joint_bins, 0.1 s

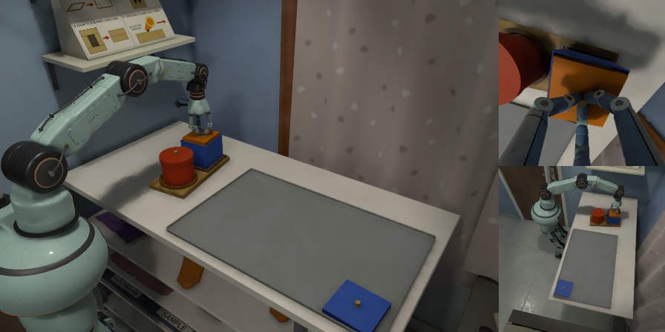R joints -7 58 45 0 72 13, 676 79 155, 0 0 -100, 99 -10 0, 8, tips 0 -11 146, 11 6 146, -11 6 146. Torso joints 314. Base. Camera -374 -996 862, 68 53 -51, 61 -79 -2

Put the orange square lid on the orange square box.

128 130 128 128 126 128 0 128 128 128 128 128 128 128 128 128 128 128 128 128
